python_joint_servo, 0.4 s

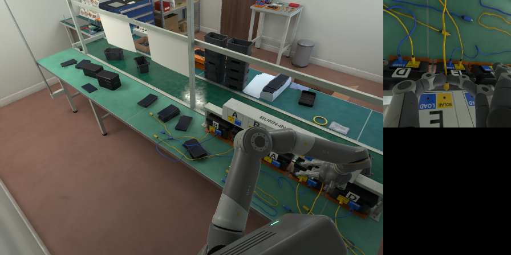R joints 64 55 -68 91 -83 -84 50, -66 -642 934, 16 -27 -95, 98 12 13, 0, tips 0 -14 158, 30 108 169, 0 8 160, -30 108 170. Torso joints 703. Base. Camera -42 220 1868, 49 -55 -68, -76 -65 -3
arm.servo_j([1.116, 0.963, -1.193, 1.589, -1.452, -1.462, 0.876])
arm.gripper.move(0.000)
arm.move_thumb(0.000, -0.014, 0.158)
arm.move_index(0.030, 0.108, 0.169)
arm.move_middle(0.000, 0.008, 0.160)
arm.move_ring(-0.030, 0.108, 0.170)
torso.move(0.703)
base.move(0.000, 0.000, 0.000)

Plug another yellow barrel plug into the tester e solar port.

arm.servo_j([1.192, 0.997, -1.150, 1.413, -1.498, -1.545, 1.037])
arm.move_thumb(0.000, -0.011, 0.156)
arm.move_index(0.030, 0.107, 0.170)
arm.move_middle(0.000, 0.002, 0.157)
arm.move_ring(-0.030, 0.107, 0.170)
